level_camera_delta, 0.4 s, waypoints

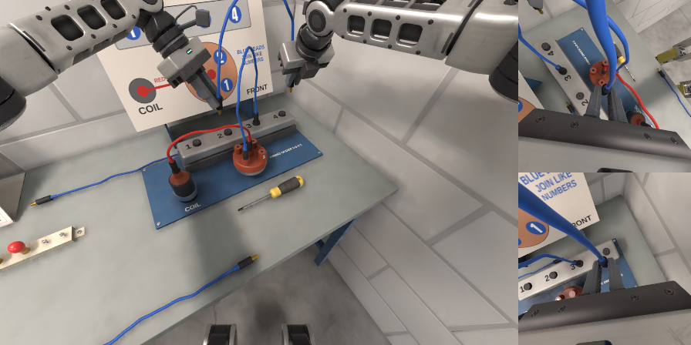R 91 270 548, -13 84 52, 96 -3 29, 13. L -103 265 440, 53 84 -15, -30 2 -96, 13. Base. Head 0 50. Camera 1294, 0 77 64, 100 0 0

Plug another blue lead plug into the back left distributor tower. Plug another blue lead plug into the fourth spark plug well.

R491546540510505507487 L530550494496498491487 E500499
